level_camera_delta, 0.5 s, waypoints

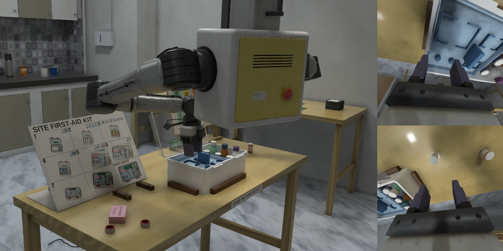R 221 410 1802, 0 100 -1, 72 1 69, 50. L 32 438 1429, 8 100 -1, 51 -3 86, 50. Base. Camera 588, 1 23 97, 100 -3 0

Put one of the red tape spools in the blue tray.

R500500500 L412540344493467477500 B500500500
